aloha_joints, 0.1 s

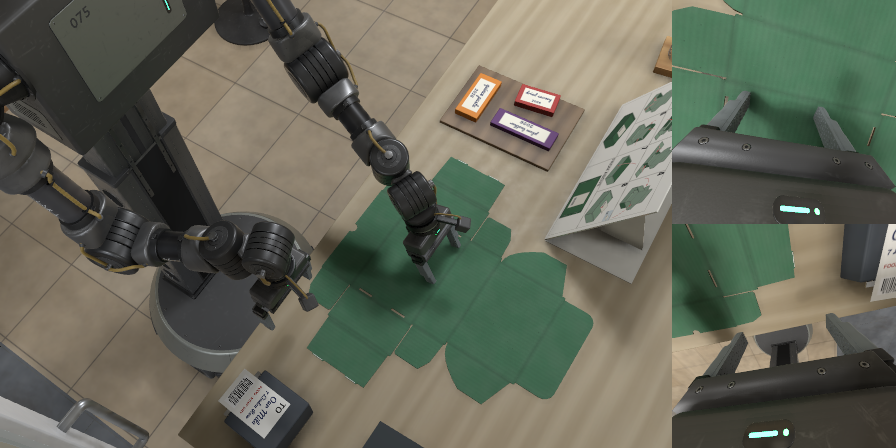R joints 9 -4 -20 102 -1 -112 21, 440 -122 140, 0 0 -100, 0 -100 0, 110. L joints 27 1 -25 54 -6 -56 28, 624 154 18, 39 -1 -92, -3 -100 0, 90. Torso joints 945. Base. Camera 846 -395 1265, -33 35 -88, 83 56 -8
[0.465, 0.025, -0.433, 0.938, -0.108, -0.978, 0.495, 0.81, 0.163, -0.066, -0.344, 1.773, -0.016, -1.949, 0.365, 1.00, 0.945, 0.000, 0.000, 0.000]

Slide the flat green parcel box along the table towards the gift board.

[0.462, 0.032, -0.411, 0.911, -0.125, -0.962, 0.493, 0.82, 0.169, -0.067, -0.345, 1.764, -0.016, -1.948, 0.366, 1.00, 0.944, 0.000, 0.000, 0.000]
